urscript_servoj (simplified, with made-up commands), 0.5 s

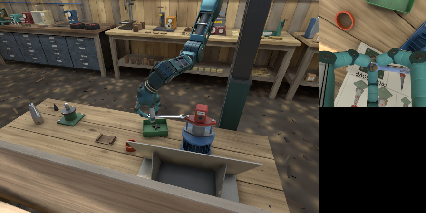R joints -78 36 61 -38 -83 -109, 251 490 198, 0 -1 -100, -99 -13 0, 13, tips 0 -13 134, 13 8 134, -14 8 134. Torso joints 834. Base. Camera -11 1066 692, 29 -78 -56, -94 -34 -1
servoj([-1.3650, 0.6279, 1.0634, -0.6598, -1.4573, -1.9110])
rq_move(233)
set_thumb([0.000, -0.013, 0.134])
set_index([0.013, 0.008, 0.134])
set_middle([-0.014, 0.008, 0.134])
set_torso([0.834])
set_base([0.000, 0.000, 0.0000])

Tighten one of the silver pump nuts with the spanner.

servoj([-1.4444, 0.7259, 0.8747, -0.5703, -1.1835, -2.1417])
rq_move(255)
set_thumb([-0.001, -0.005, 0.130])
set_index([-0.012, 0.002, 0.114])
set_middle([0.014, -0.002, 0.108])
set_base([0.000, 0.000, -0.0002])
